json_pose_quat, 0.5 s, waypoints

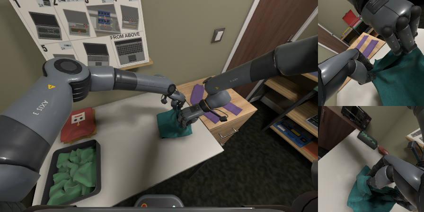R 466 -134 101, -2 18 -98, -15 97 18, 0, tips 15 37 124, 24 51 125, 6 52 125, -13 48 121. L 588 -109 96, 0 0 -100, -18 98 0, 1, tips 16 -34 124, 24 -51 125, 6 -51 126, -13 -47 121. Base. Head 0 49. Camera 129 0 639, 66 0 -75, 0 -100 0
{"right": {"position": [0.466, -0.134, 0.101], "rotation": [0.003, 0.076, -0.993, -0.089], "gripper": 0.000, "thumb": [0.015, 0.037, 0.124], "index": [0.024, 0.051, 0.125], "middle": [0.006, 0.052, 0.125], "ring": [-0.013, 0.048, 0.121]}, "left": {"position": [0.588, -0.109, 0.096], "rotation": [0.001, -0.090, 0.996, 0.000], "gripper": 0.001, "thumb": [0.016, -0.034, 0.124], "index": [0.024, -0.051, 0.125], "middle": [0.006, -0.051, 0.126], "ring": [-0.013, -0.047, 0.121]}, "base": [0.000, 0.000, 0.000], "head": [0.000, 0.849]}

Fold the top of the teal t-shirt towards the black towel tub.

{"right": {"thumb": [0.022, 0.074, 0.105], "index": [0.022, 0.027, 0.113], "middle": [0.006, 0.040, 0.119], "ring": [-0.012, 0.049, 0.121]}, "left": {"position": [0.589, -0.112, 0.090], "gripper": 0.000, "thumb": [0.021, -0.071, 0.106], "index": [0.022, -0.029, 0.114], "middle": [0.006, -0.037, 0.118], "ring": [-0.012, -0.047, 0.121]}}
